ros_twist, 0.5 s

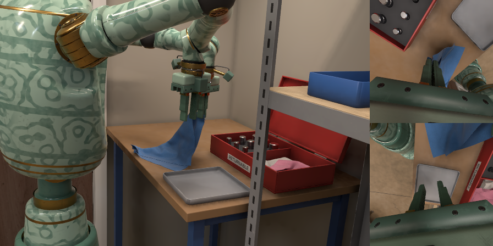R 346 -181 188, -3 5 -100, 92 38 -1, 28. L 454 -50 156, 0 1 -100, -91 -42 0, 3. Base. Camera -117 -1176 449, 40 88 -25, 91 -40 5

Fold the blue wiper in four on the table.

right_twist: {linear: {x: 0.008, y: 0.012, z: -0.005}, angular: {x: 0.12, y: 0.04, z: -0.08}}
right_gripper: {position: 0.028}
left_twist: {linear: {x: -0.015, y: 0.048, z: 0.110}, angular: {x: -0.01, y: -0.01, z: 0.40}}
left_gripper: {position: 0.005}
cmd_vel: {linear: {x: 0.000, y: 0.000}, angular: {z: 0.000}}
